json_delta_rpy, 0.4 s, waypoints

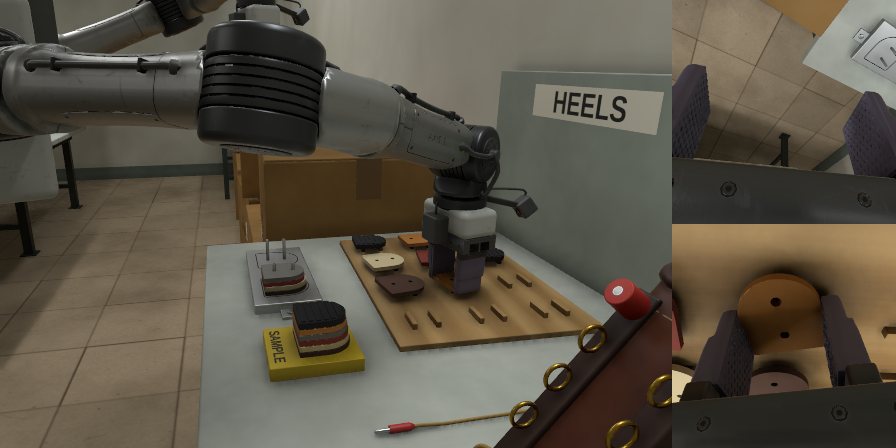R 547 -480 808, 0 0 -100, -11 -99 0, 48. L 447 -41 1083, 0 0 -100, 0 -100 0, 94. Base. Camera 63 -974 1091, 49 82 -30, 86 -51 0

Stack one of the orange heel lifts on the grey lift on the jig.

{"right": {"position": {"x": -21.8, "y": 11.8, "z": 25.4}, "rotation": {"roll": 0.0, "pitch": 0.0, "yaw": -0.5}, "grip": 0.41}, "base": {"forward": 0.1, "left": 0.2, "turn_left": 0.0}}
